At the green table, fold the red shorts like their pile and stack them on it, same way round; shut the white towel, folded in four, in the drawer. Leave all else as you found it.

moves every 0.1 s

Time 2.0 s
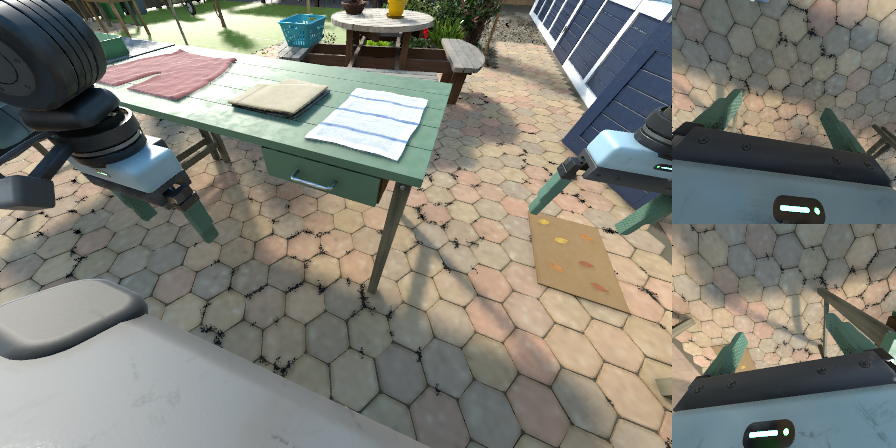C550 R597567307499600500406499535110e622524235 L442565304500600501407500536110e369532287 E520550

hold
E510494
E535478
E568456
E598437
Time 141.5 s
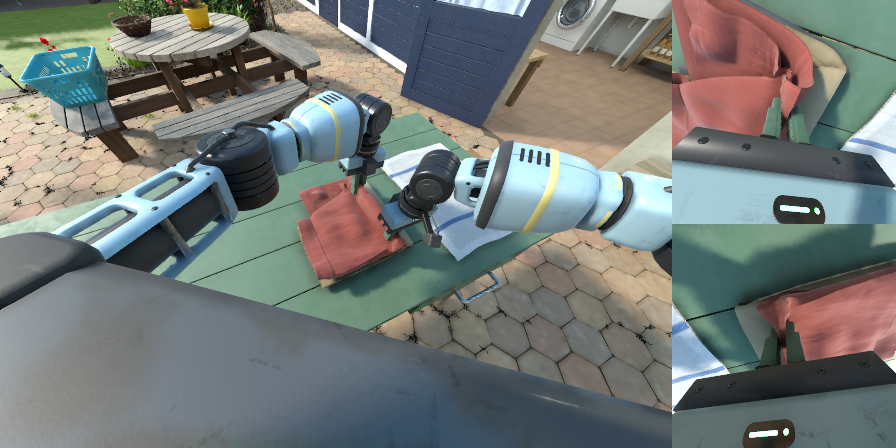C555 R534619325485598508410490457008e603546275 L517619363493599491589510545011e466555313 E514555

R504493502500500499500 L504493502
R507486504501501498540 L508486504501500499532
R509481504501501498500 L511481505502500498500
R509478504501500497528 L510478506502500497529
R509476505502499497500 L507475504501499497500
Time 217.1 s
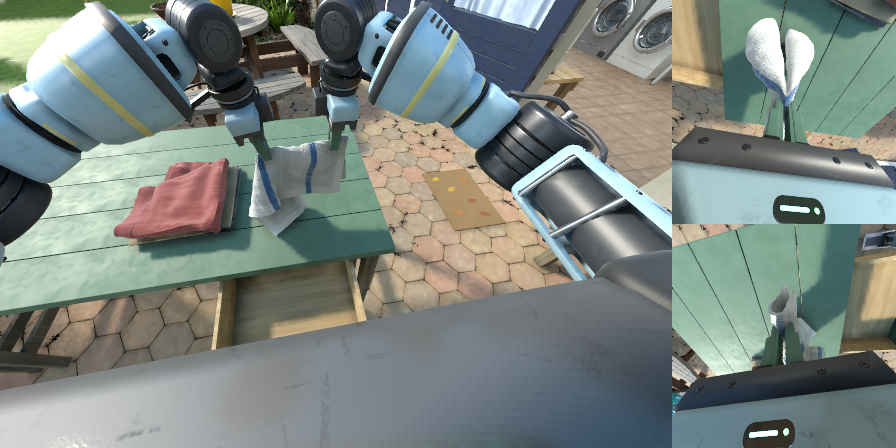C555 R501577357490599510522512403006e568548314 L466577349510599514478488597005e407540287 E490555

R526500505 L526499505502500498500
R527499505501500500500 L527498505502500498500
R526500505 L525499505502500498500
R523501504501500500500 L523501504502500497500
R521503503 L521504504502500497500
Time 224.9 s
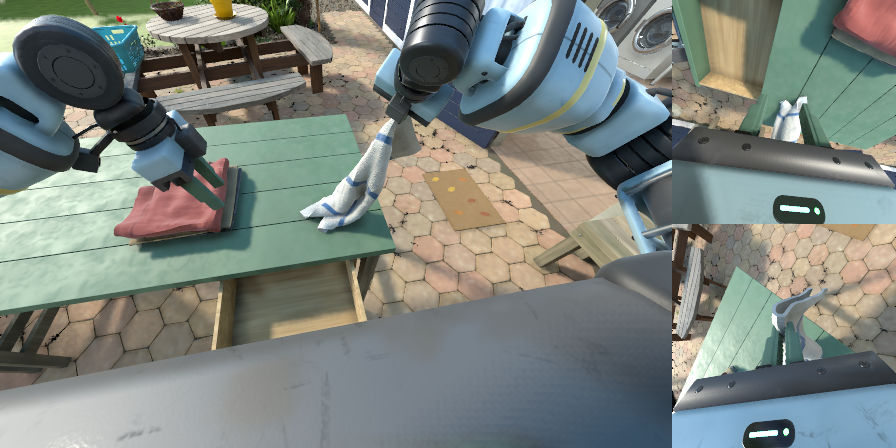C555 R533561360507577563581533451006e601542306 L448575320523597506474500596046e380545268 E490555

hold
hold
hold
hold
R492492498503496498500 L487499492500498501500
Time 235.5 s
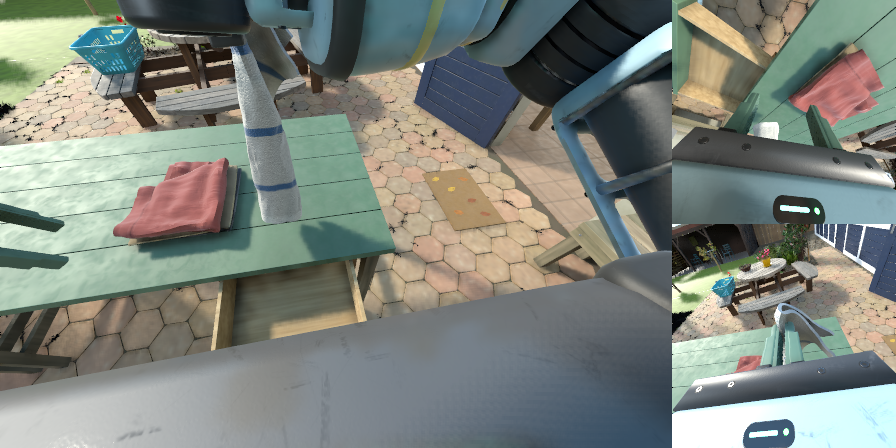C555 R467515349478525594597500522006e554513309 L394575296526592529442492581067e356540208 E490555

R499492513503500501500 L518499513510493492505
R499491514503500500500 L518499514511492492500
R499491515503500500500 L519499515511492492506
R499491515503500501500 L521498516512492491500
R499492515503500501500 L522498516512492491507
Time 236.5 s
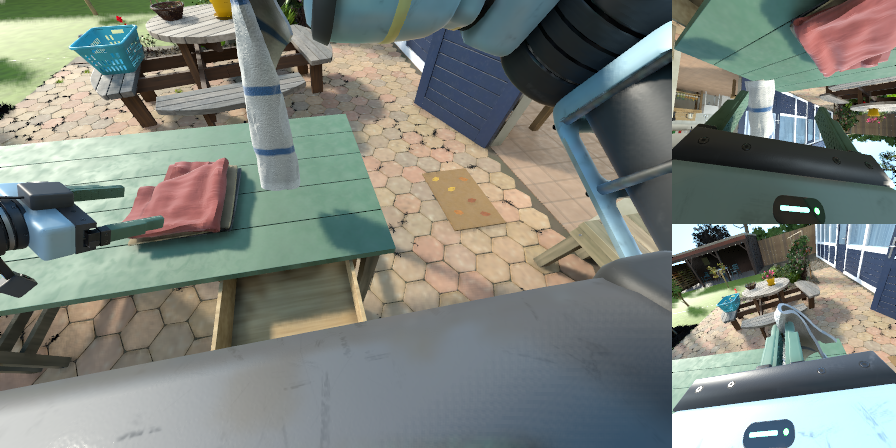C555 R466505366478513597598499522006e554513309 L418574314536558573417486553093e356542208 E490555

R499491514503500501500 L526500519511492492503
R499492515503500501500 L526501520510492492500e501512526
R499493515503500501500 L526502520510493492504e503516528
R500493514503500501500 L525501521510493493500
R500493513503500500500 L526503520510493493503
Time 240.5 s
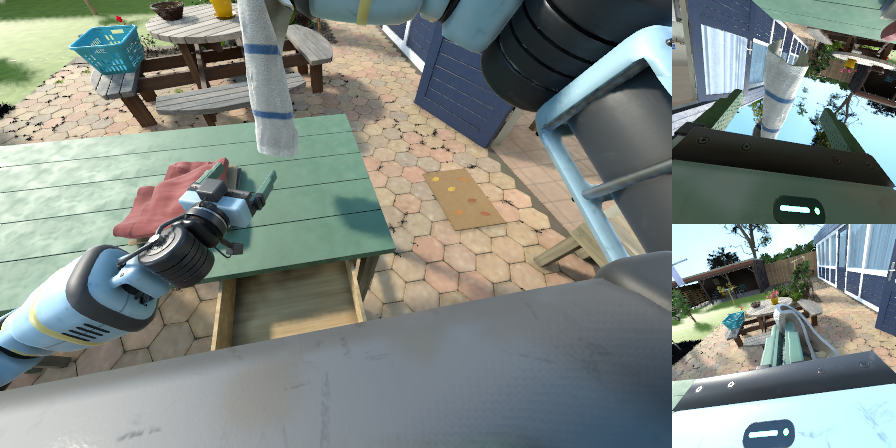C555 R465496385478500598598500522006e550514309 L455579341521509597402500521108e378583246 E490555

hold
hold
hold
hold
hold
hold
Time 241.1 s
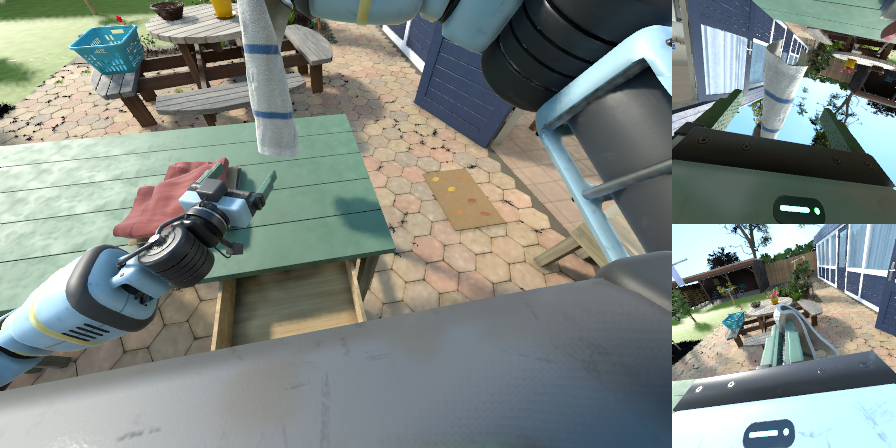C555 R465496385478500598598500522006e550514309 L455579341521509597402501521108e378583246 E490555

hold
hold
hold
hold
hold
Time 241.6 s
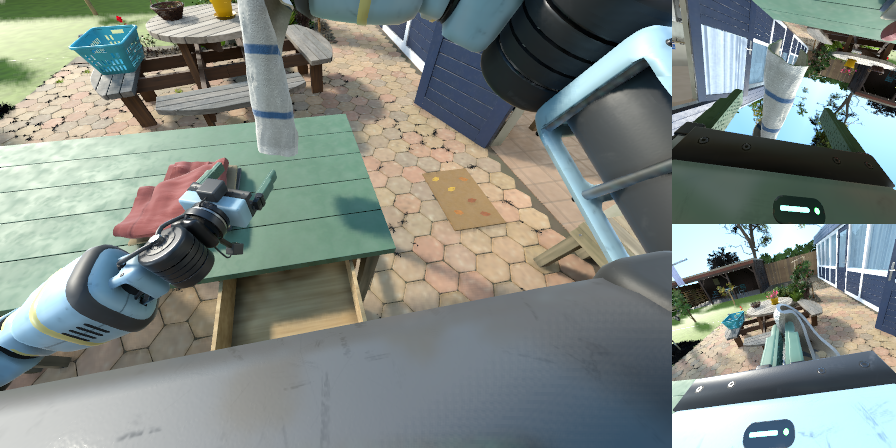C555 R465496385478500598598500522006e550514309 L455579341521509597402501521108e378583246 E490555

hold
hold
hold
hold
hold
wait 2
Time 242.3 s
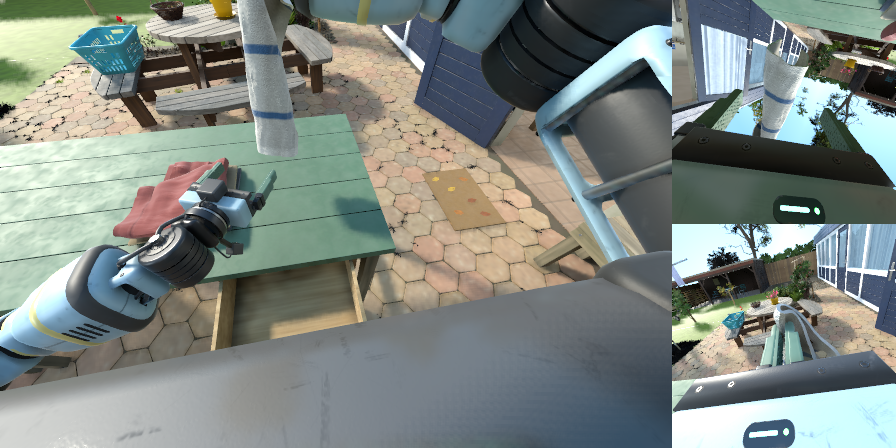C555 R465496385478500598598500522006e550514309 L455579341521509597402501521108e378583246 E490555

L503487504499499500500
L505475509499498500500
L507468513499498500500
L507467515499497500500e509484527
L507465517499497501500
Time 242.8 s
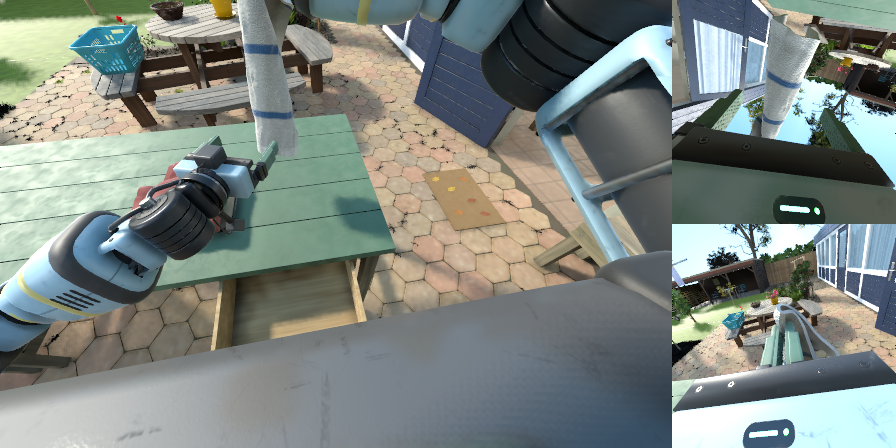C555 R465496385478500598598500522006e550514309 L458564347517511598401501517108e381578256 E490555

L507465520499497501500
L506468523499496500500
L506472525499496500500
L506476527499496500500e517482525
L505482528499496500500
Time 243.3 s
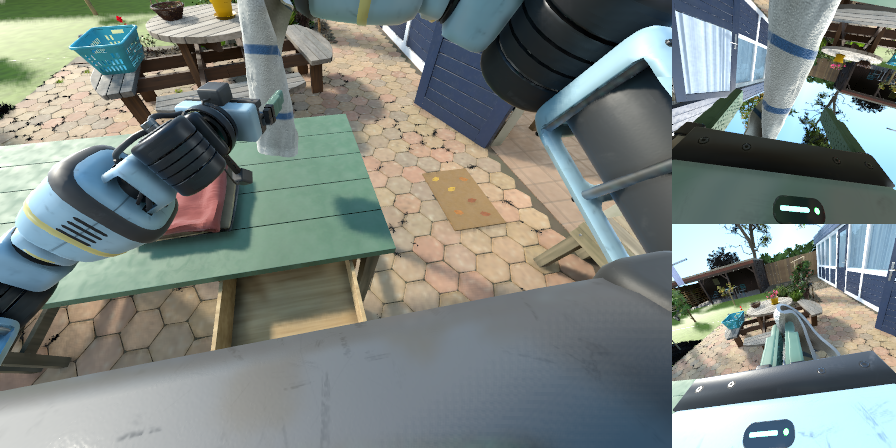C555 R465496385478500598598500522006e550514309 L462548361510513599401500510108e391569271 E490555

L505489530499497501500
L505495531499498500500
L504498532
L503499532500500500497
L502500532e514491511
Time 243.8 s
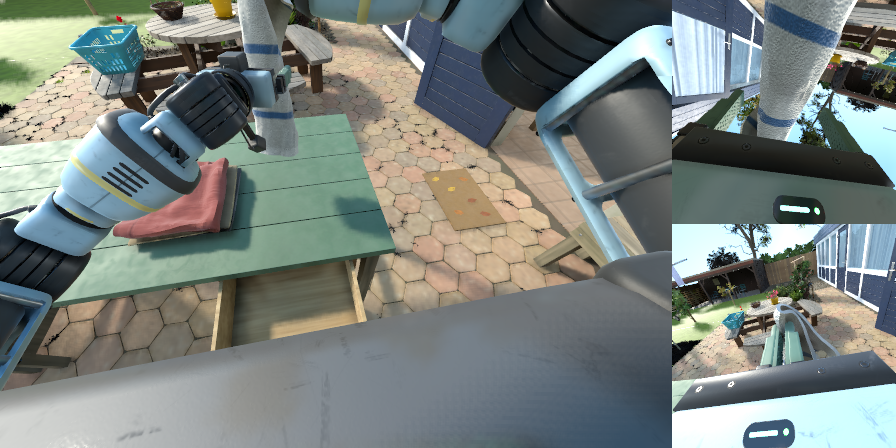C555 R465496385478500598598500522006e550514309 L464546378507514599400500507105e401565280 E490555

L501501532
L500501529
L501503525
L500501514
L500500504
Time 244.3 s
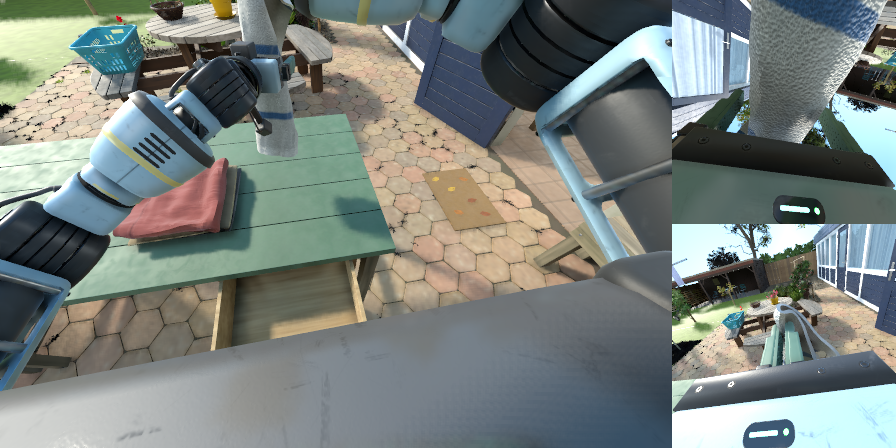C555 R465496385478500598598500522006e550514309 L464547391508514599400500508105e407562284 E490555

hold
L500500499
hold
hold
hold
hold
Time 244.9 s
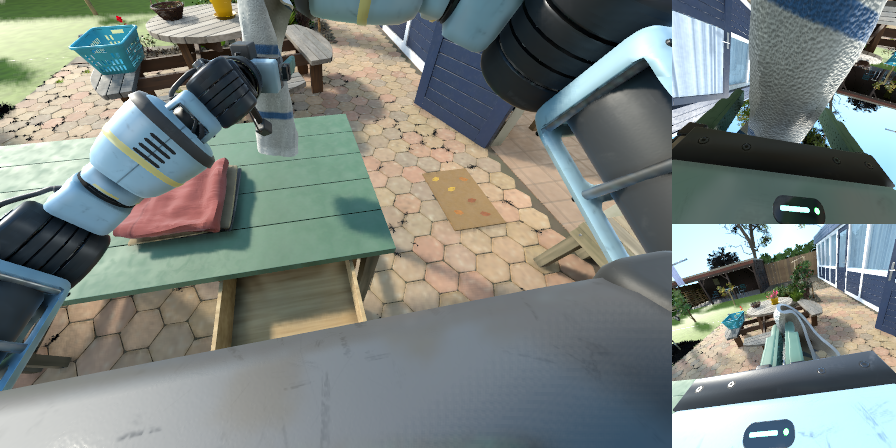C555 R465496385478500597597500522006e550514309 L464546390508514599400500508105e408562284 E490555

hold
hold
hold
L500503499500500500485
L500507498500500500474
L500509497
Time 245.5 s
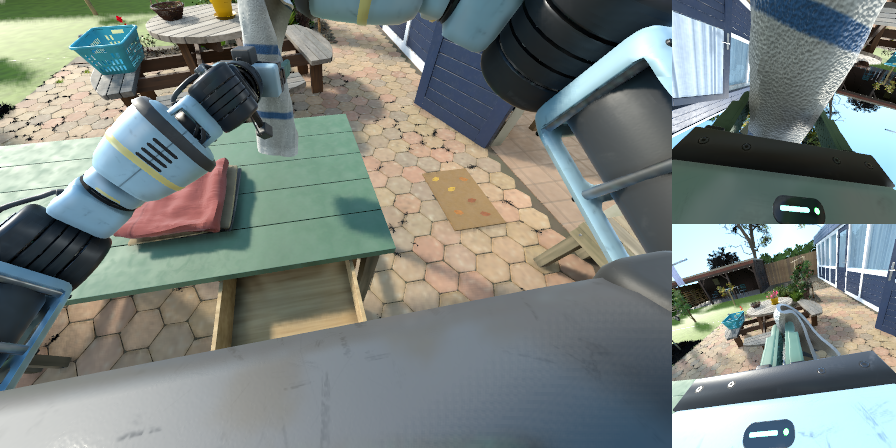C555 R465496385478500598598500522006e550514309 L464549390508514599400500508079e407563284 E490555

L500509497500499500486
L500510496
L500511496500500500490
L499511496e496504496
L499512496500500500490
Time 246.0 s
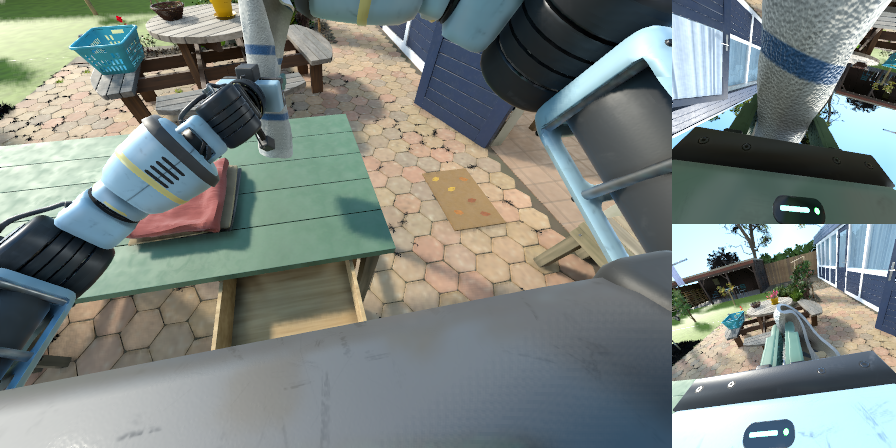C555 R465496385478500598598500522006e550514309 L464555388507514599400500507053e406567282 E490555

L499512496
L500514495500500500497
L500514495
L499513495500500500497
L499514495
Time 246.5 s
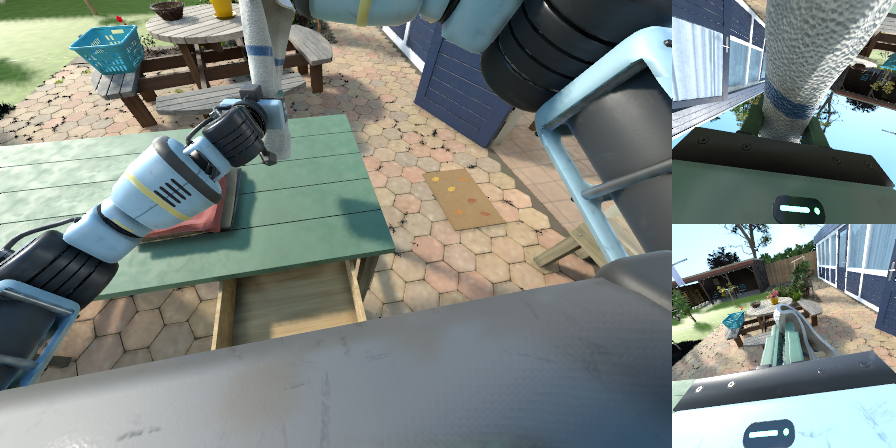C555 R465496385478500597597500522006e550514309 L464562385507514599400500507043e405572279 E490555

L499514495500500500497
L499514496
L499514496500500500497
L500514495e497506496
L500513495500500500497e497505496
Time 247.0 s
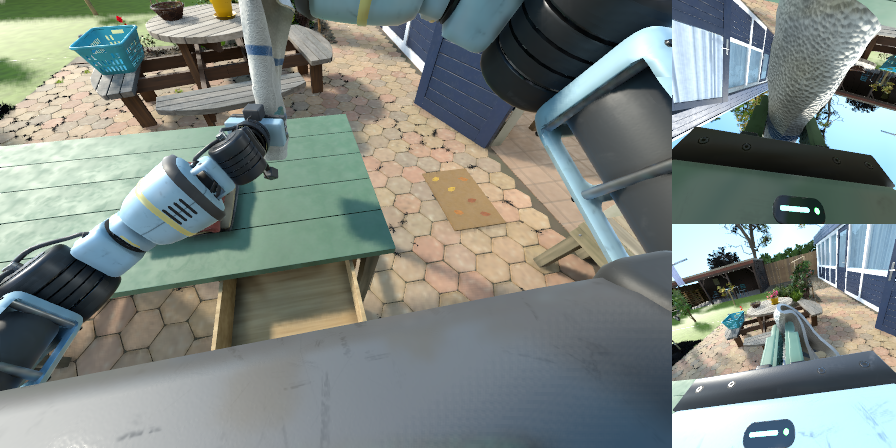C555 R465496385478500597597500522006e550514309 L463570383507514599400500507034e404576276 E490555

L500512496
L500512496
L500513496
L500511496
L499510496
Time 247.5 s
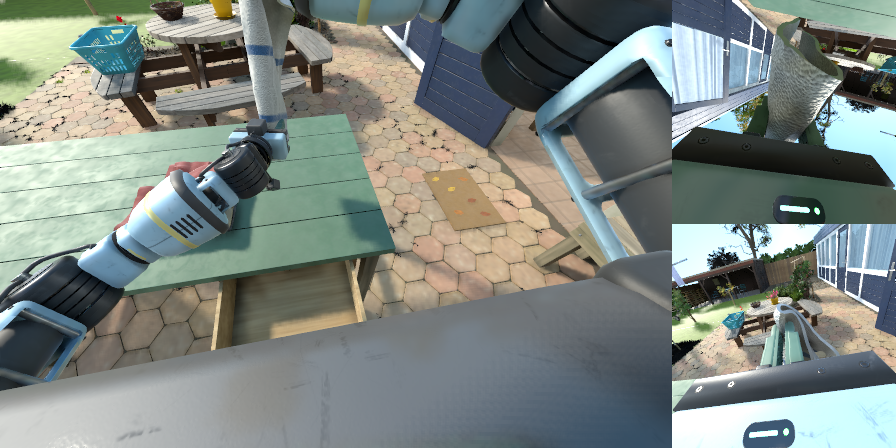C555 R465496385478500598598500522006e550514309 L463576380507514599400500507034e404580274 E490555

L499510497500500500497
L499509498500500500496
L500508498
L500505498500500500503
hold
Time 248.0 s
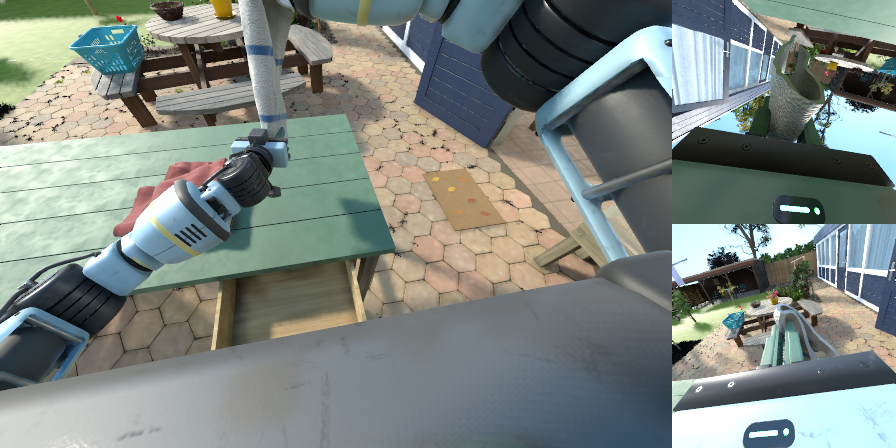C555 R465496385478500597598500522006e550514309 L463580379507514599400500507033e403583272 E490555

hold
hold
hold
hold
hold
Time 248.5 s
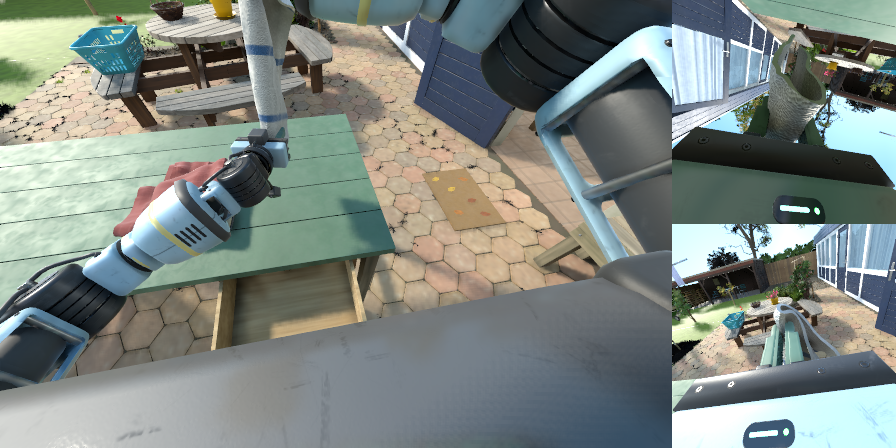C555 R465496385478500598598500522006e550514309 L463580379507514599400500507033e403583272 E490555

hold
L500500500500500500490
L500500500500500500490
L500500500500500500490
L500500500500500500495
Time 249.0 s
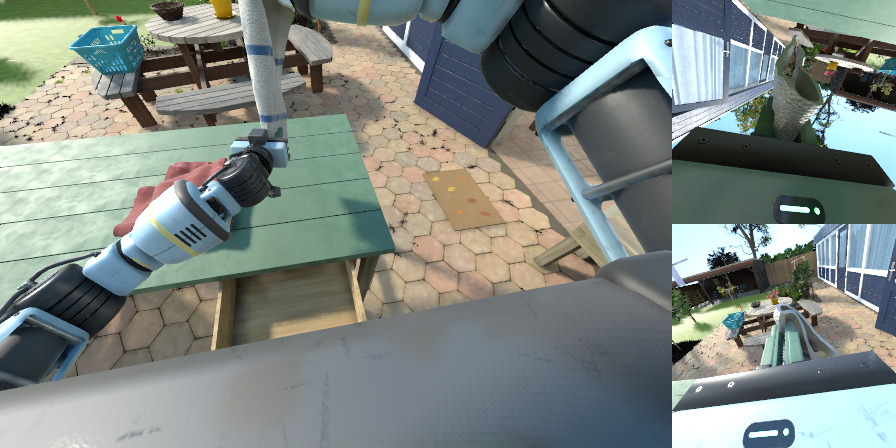C555 R465496385478500597598500522006e550514309 L463580379507514599400500507023e403583272 E490555

hold
hold
hold
hold
L500500500500500500491
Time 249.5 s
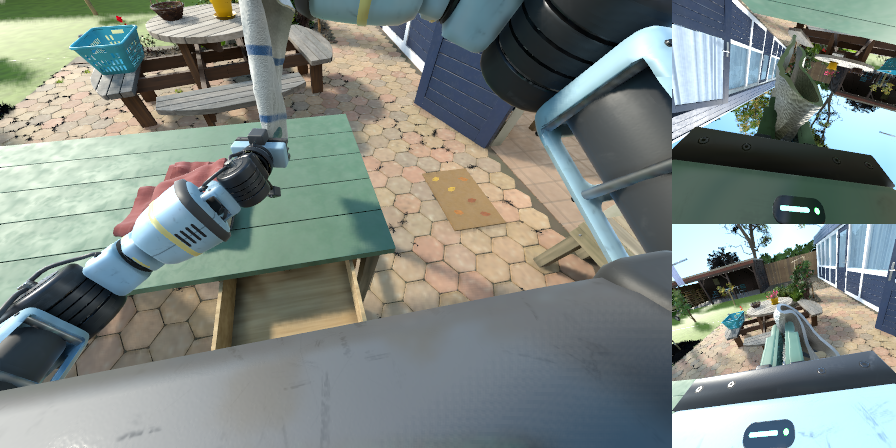C555 R465496385478500598598500522006e550514309 L463580379507514599400500507011e403583272 E490555

L500500500500500500491
hold
hold
hold
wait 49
B497502500
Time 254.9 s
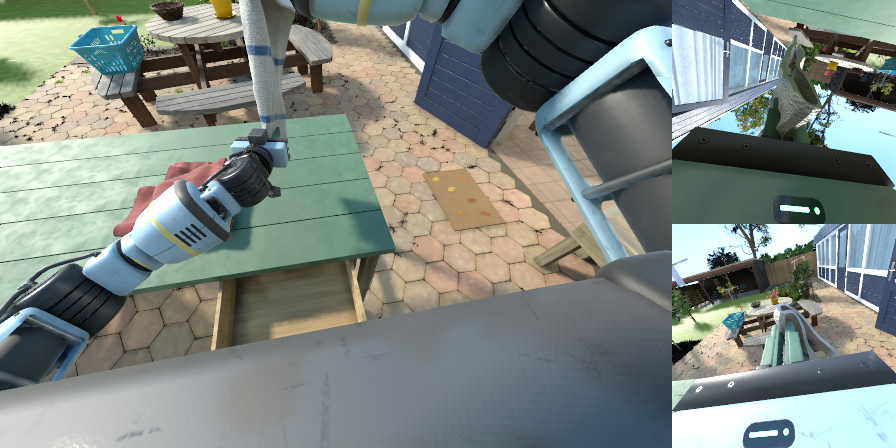C555 R465496385478500598598500522006e550514309 L463580379507514599400500507008e403583272 E490555

B488508500
B475516500
B463523501
L498496495 B455527501
B452529501
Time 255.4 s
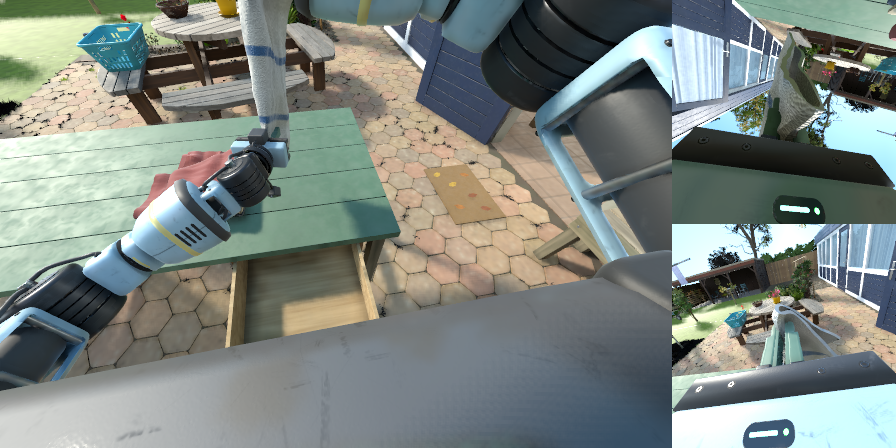C555 R465496385478500597597500522006e550514309 L463580379507514599400500507008e404583272 E490555

B453530500
B458527500
B466521501
B477514501
B490506500
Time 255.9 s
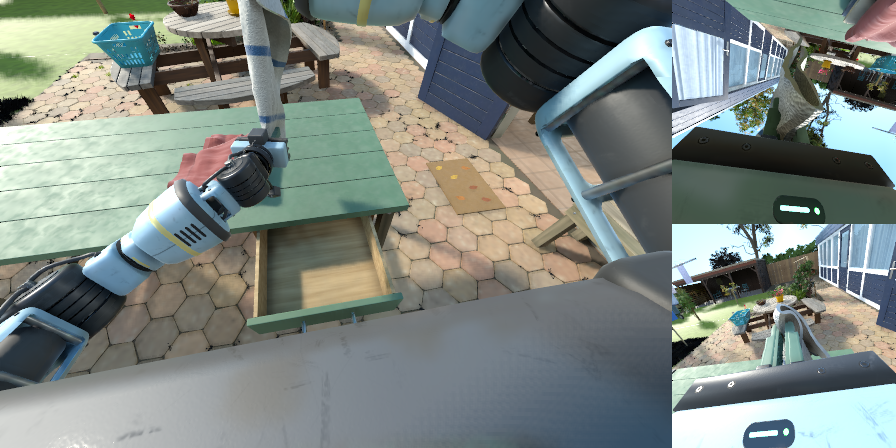C554 R465496385478500598598500522006e550514310 L463580380507514599400500507008e404583273 E490555

hold
hold
hold
hold
hold
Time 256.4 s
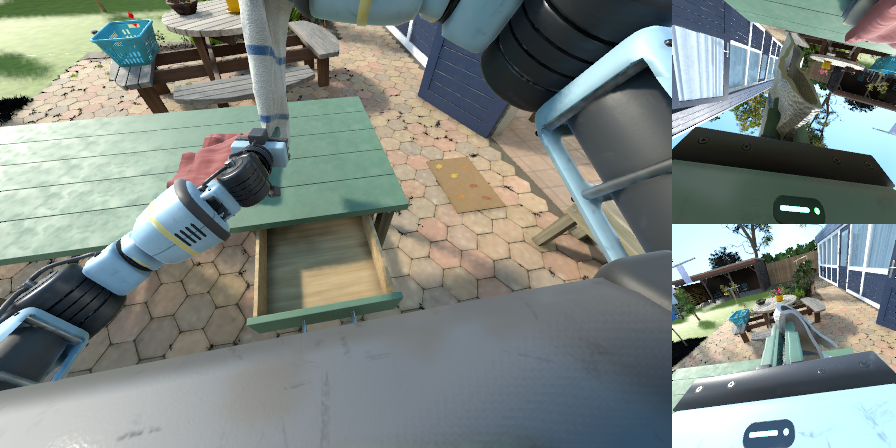C555 R466496385478500598598500522006e550514309 L463580379507514599400500507008e403583272 E490555

hold
hold
hold
hold
hold
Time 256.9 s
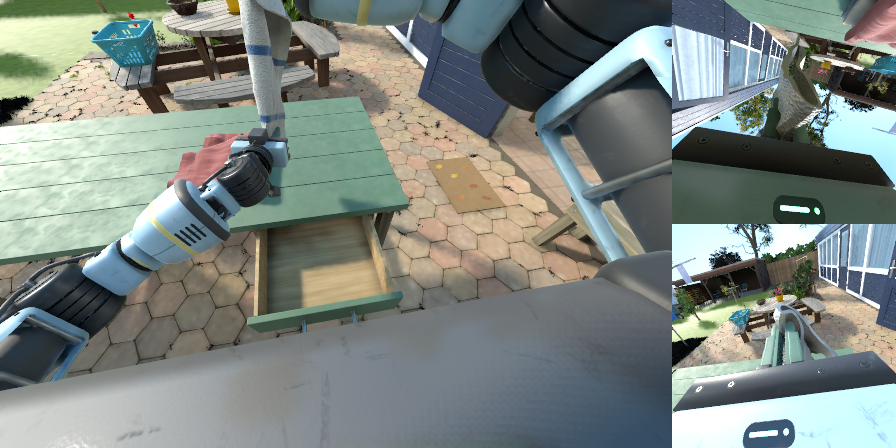C555 R465496385478500598598500522006e550514309 L463580379507514599400500507008e403583272 E490555

hold
hold
hold
hold
hold
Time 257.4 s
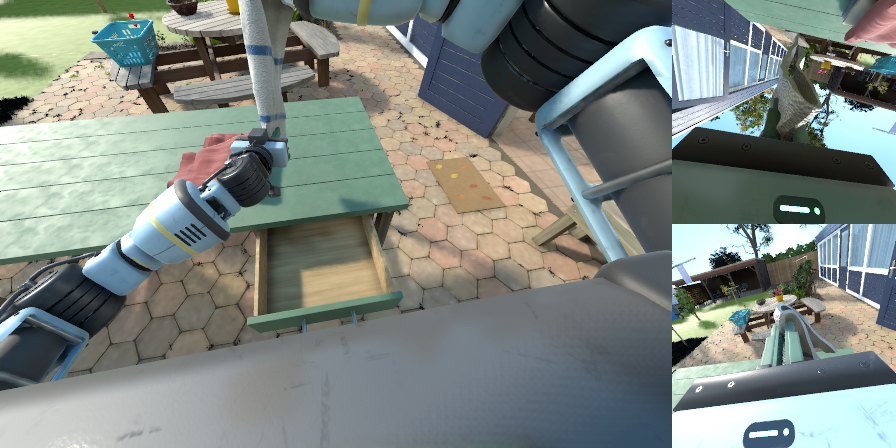C555 R465496385478500598598500522006e550514309 L463580379507514599400500507008e403583272 E490555

hold
hold
hold
hold
hold
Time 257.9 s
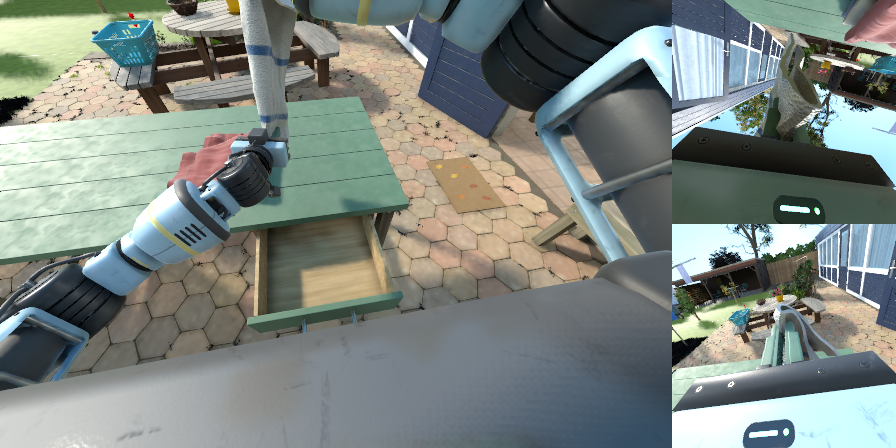C555 R465496385478500598598500522006e550514309 L463580379507514599400500507008e403583272 E490555

hold
hold
hold
hold
hold
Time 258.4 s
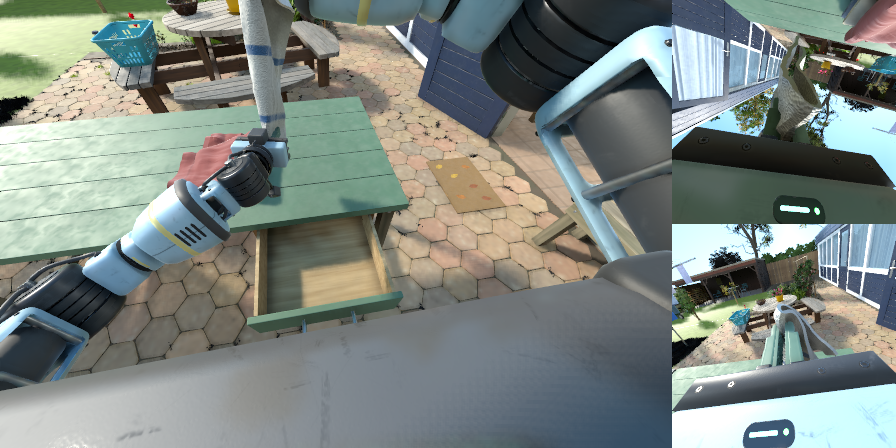C555 R465496385478500598598500522006e550514309 L463580379507514599400500507008e403583272 E490555

R508502502499501502500 L501502499499501502500
R517505505497502505500 L502503498497501505500
R522506506496503506500 L502504498497501507500
R522507506496503507500 L502504498497502507500
R522508506496503507500 L502505497496502507500
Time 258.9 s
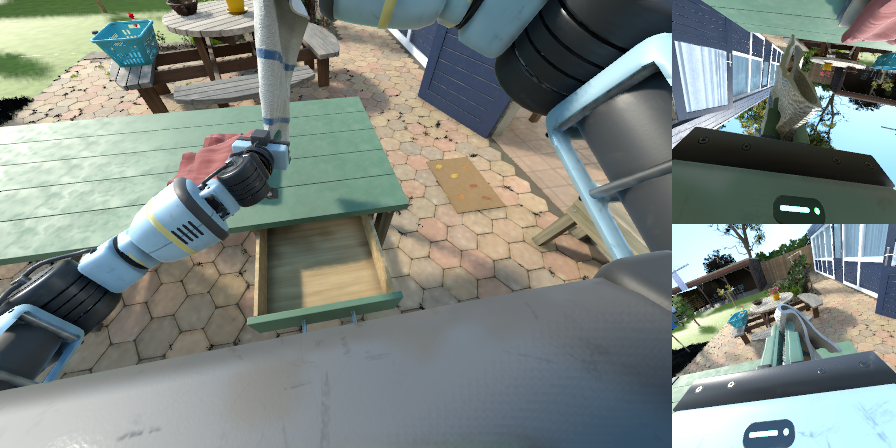C555 R474499387481504598598509518006e556516311 L464582378508519598401492509008e402581273 E490555

R523509506496503507500 L502504497496502507500
R525510507495503508500 L503504498496502508500
R527512507495504508500 L503506498496502508500
R527513507495504508500 L502505498496502508500
R527513506494504509500 L501505497496502509500
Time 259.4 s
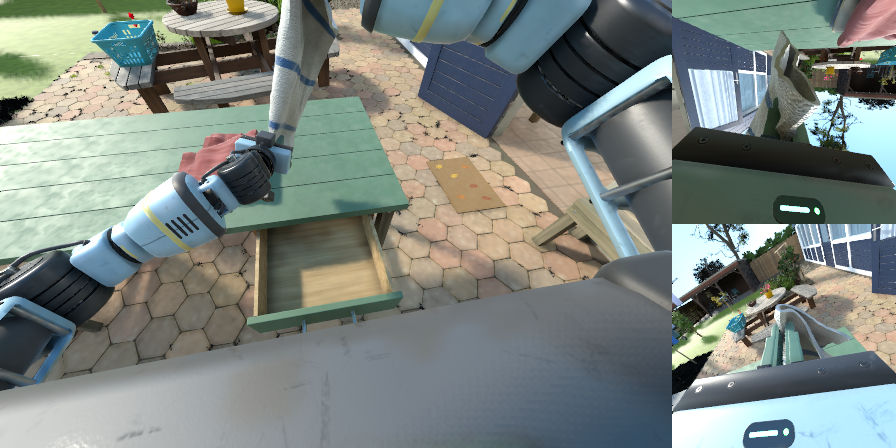C555 R488505390487510599596525510006e566521312 L465585377508527596404478514008e401577275 E490555

R528515506494504510500 L501504498496502510500
R529516506494504510500 L502504498496503510500e499487506
R530518506494504510500 L502505498495503510500
R529519505494505510500 L501504499495503510500
R529521505494505510500e519510499 L501505499496503510500
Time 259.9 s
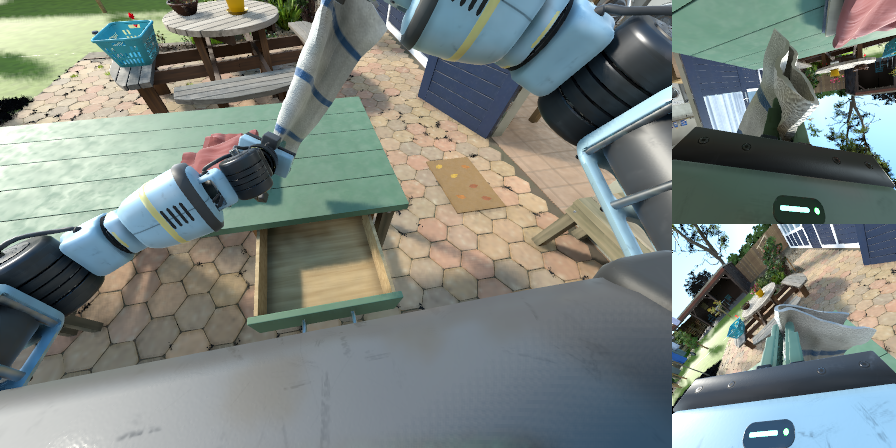C555 R504514393492519598590544499006e577528313 L466587376506536593410461521008e401571277 E490555

R529521505493505510500 L501504499496503511500
R529523504493504510500 L502503499495503511500
R529525504493504510500 L502503499495503511500
R528525503494505511500 L502504500496503511500
R527526502494505511500 L502504501496504511500
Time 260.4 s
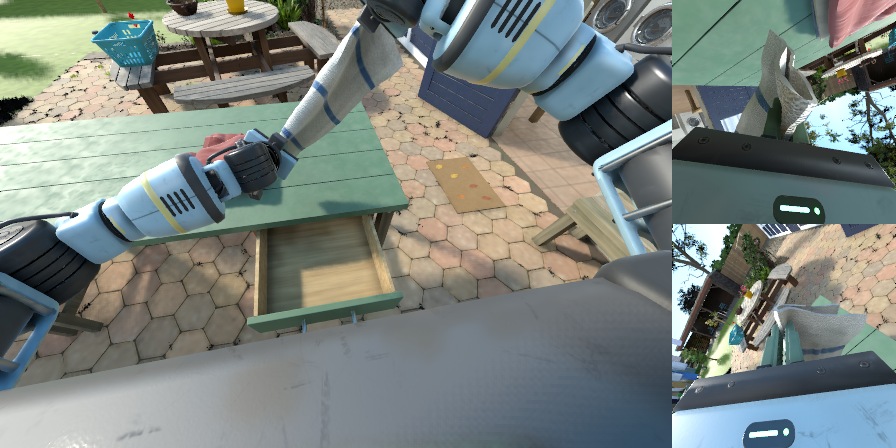C555 R520527396495530595579560485006e588536311 L467589376503544590422445530008e403566280 E490555

R526527502493505511500 L501503501495504511500
R525528502493505511500 L501503501495504511500
R524529501493505510500 L502503502496504511500
R523529500493505510500 L503504502496504511500e507488507
R522529499494504511500 L503503503496504511500
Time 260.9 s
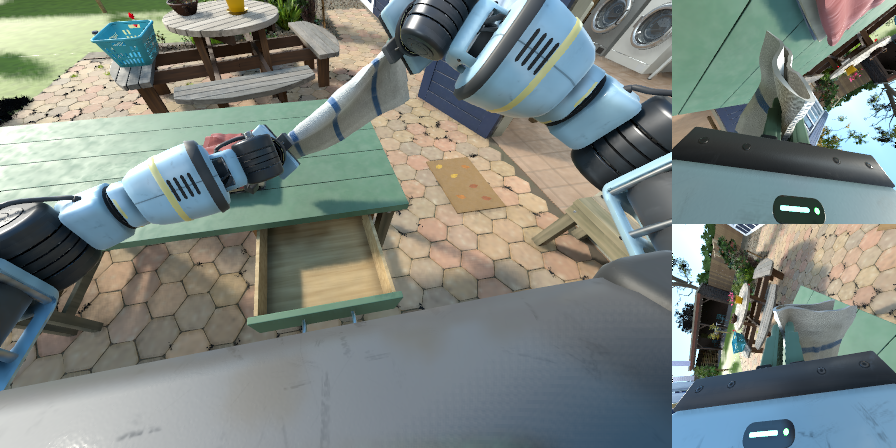C555 R534543396497541591563572470006e598544307 L468591377500552586438433540008e406560284 E490555

R522530499494504511500 L502503503496504511500
R520530498493505510500 L503503503496504510500
R518530498493505510500 L502503503496504510500
R517530497494504509500e514510491 L503503503496504510500
R516530497494504509500e514509490 L503503504496504509500
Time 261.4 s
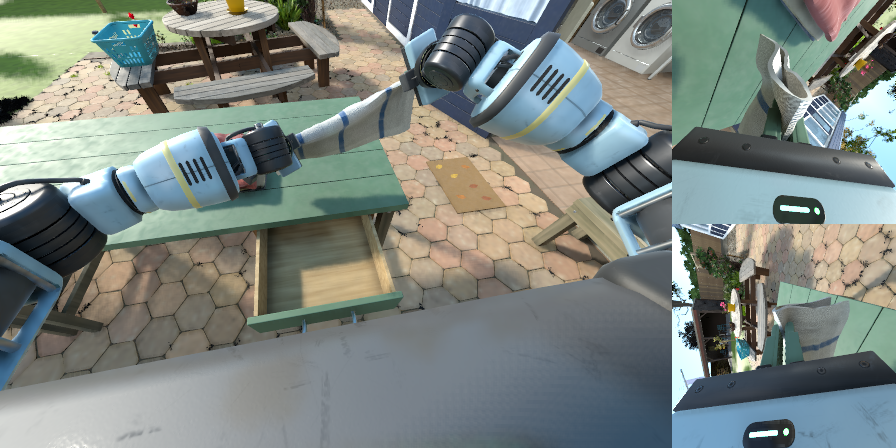C555 R545560395495551586545578456006e607552302 L469593378495558582455426550008e410556287 E490555

R515529497494504509500 L504502504497504509500
R514528497494504509500 L504503504497504509500
R512528496495504509500 L503505504496504508500
R511526496495504508500 L503503505497504508500
R510525496495503507500 L503503504497504508500
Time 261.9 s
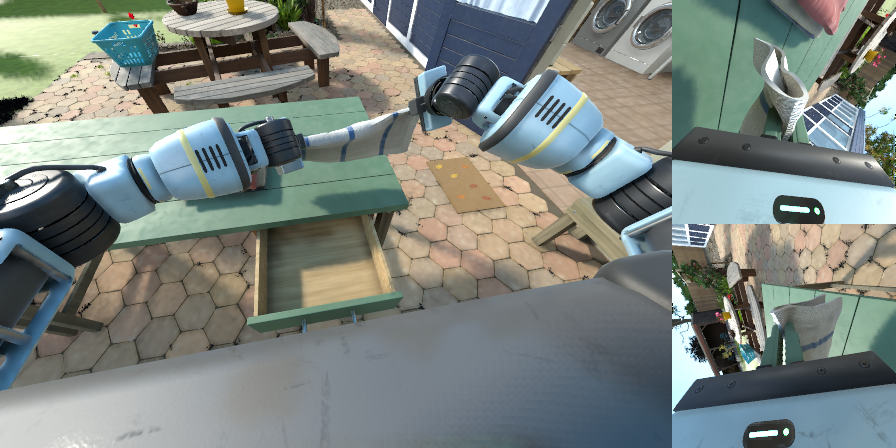C555 R552576393492559581528579445006e612558297 L471595381491561579472423557008e416553289 E490555

R509524496496503508500 L504504504497504507500
R509524496496503507500 L503503504498503507500
R507522496496503506500 L504503504498503507500
R506520496496503506500 L503503504497503506500
R505518496496502506500 L503503504498503505500
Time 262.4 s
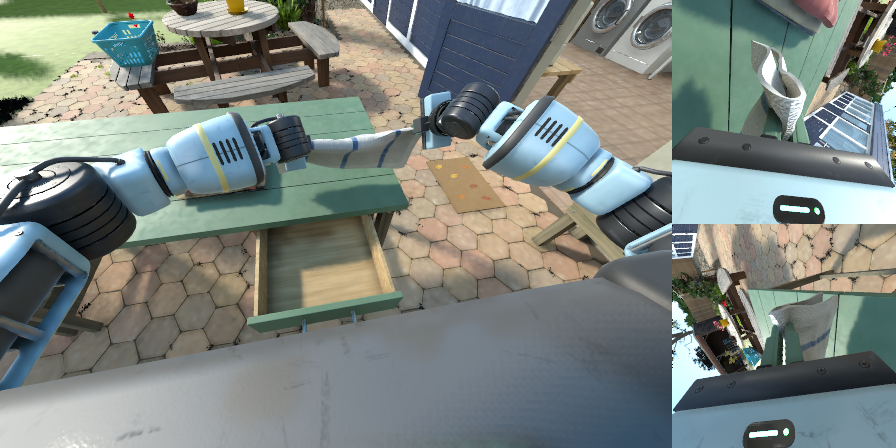C555 R556588391488563577514577438006e615563293 L473597383488564576486423562008e422552291 E490555

R504511498 L502502502499502503500
hold
R500500499500501500500
hold
R499500500500500500500
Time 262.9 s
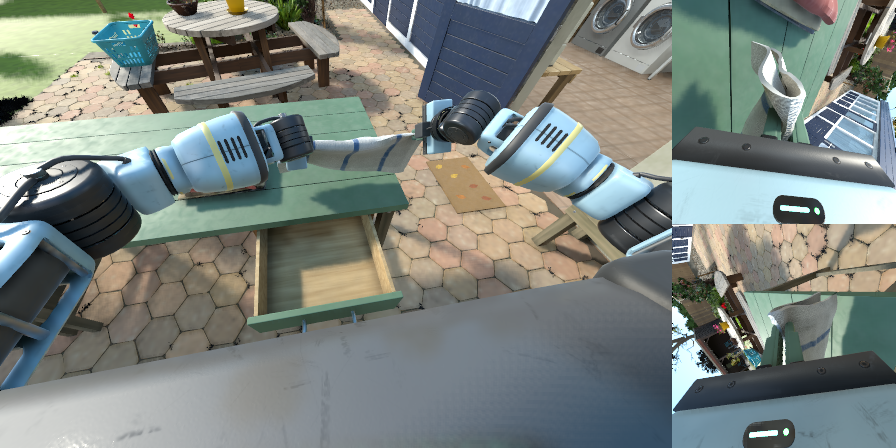C555 R557591390488564576511576436006e616564292 L474597384487564576489423563008e423551291 E490555

hold
hold
hold
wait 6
R500502505 L500504505
R500504509 L499508510
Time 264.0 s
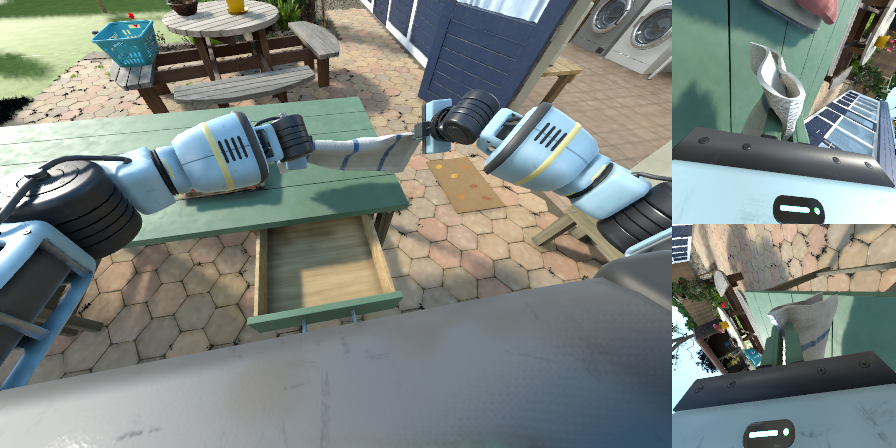C555 R557591391487564576511577437006e616564293 L474598385488564576489423563008e424552291 E490555

R500505511501500500500 L499510512
R500504511 L499509512501500500500
R499505510 L499510510
R500505509501500500500 L498510509
R500505508 L499510509501500501500
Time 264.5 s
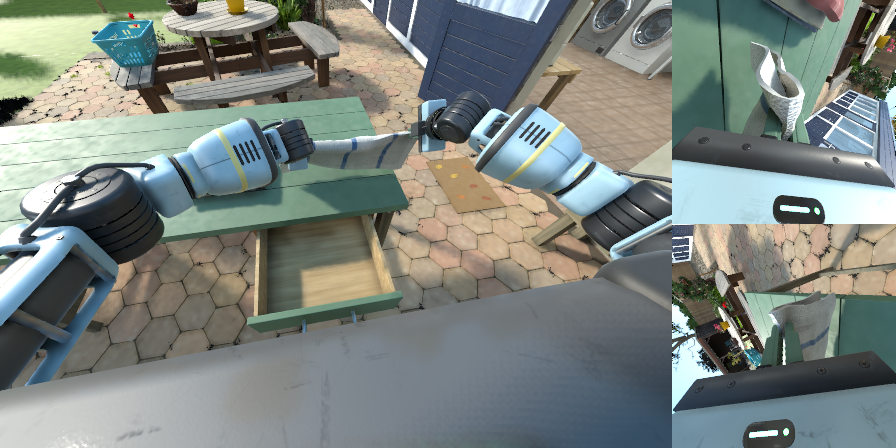C555 R557594397487563576511577438006e612565295 L473603391488564576489423563008e429555292 E490555

R500507507 L500511508
R500507506501500501500 L500511507501500500500
R500507505 L499511506
R500508504501500500500 L499511504501500500500
R500509502502500500500 L500511502e506503500
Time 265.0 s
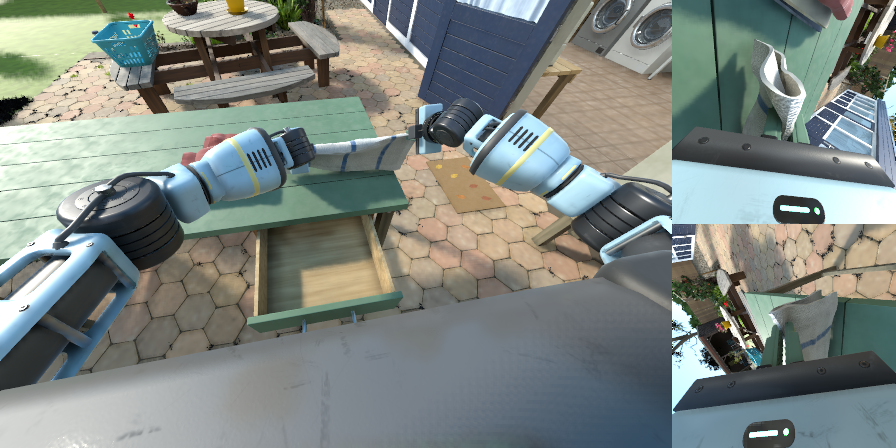C555 R557598400487562577511578439006e610567296 L473609394487562577490422562008e434559291 E490555

R500509500502500500500 L500511500502500501500e503503500
R501509498503500501500 L501510499504500501500
R501511493504500501500 L501511494504500501500
R502510490505500501500 L501509491505499501500
R502511487505500501500e511506488 L501509488505500501500
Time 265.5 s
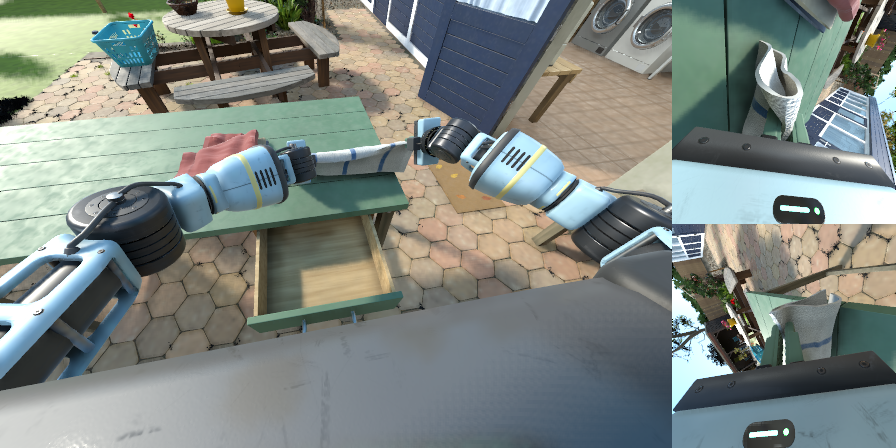C555 R557604398486557581510582444006e612571292 L473615392486557581490418556008e434562291 E490555

R502513485505500501500 L503509486505500501500
R502512484505500501500 L502508486505500501500
R503512485505500501500 L503509486505500501500
R502511486505499501500 L502507487505500501500
R502511486504500501500 L501507488504500500500
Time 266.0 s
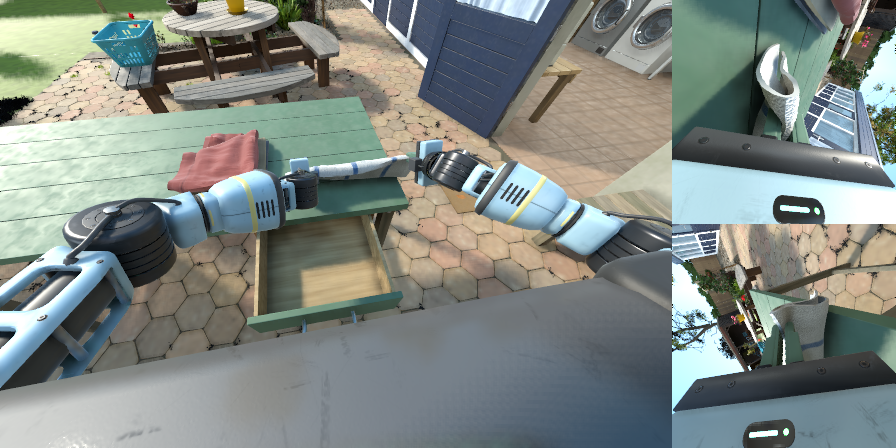C555 R558610390485549586508587452006e618576284 L474620385485549586492413548008e429567289 E490555

R502511487504500501500 L502507488504500500500
R502511487504500501500 L502506487504500501500
R502510487504500501500 L502506487504500501500
R502510486504500501500 L502506487504500501500
R502511486504500500500 L502505487504500501500e498504498
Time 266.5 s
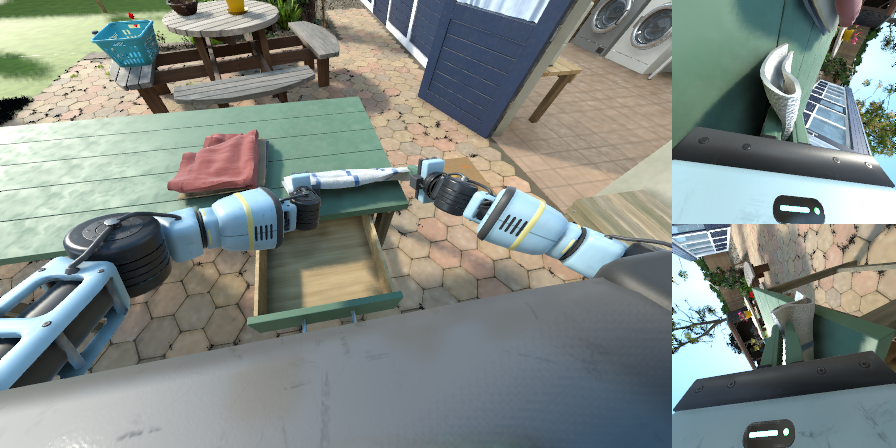C555 R560616382485542590507591459006e621581277 L476623378485542589493409542008e426571286 E490555

R503510487504500500500 L502504488505500501500e498504498
R502510487504500501500 L502504488504500501500
R502509487504500501500 L502504487503500500500
R502508488504500501500 L501503488504499500500
R502509488503500501500 L502504489503499501500
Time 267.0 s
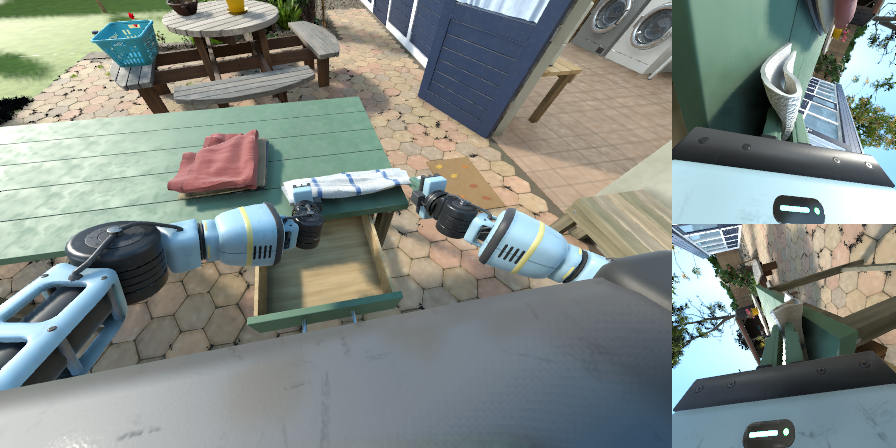C555 R561621375484535592506594466006e623586270 L476625371484535592493406534008e424574285 E490555

R501510488502500501500 L503503489502500501500
R502508489503500500500 L503502489503500500500
R502508489503500500500 L501503489503500500500
R501508489502500501500 L502503489502500501500
R501507490502500501500 L501502490502500501500
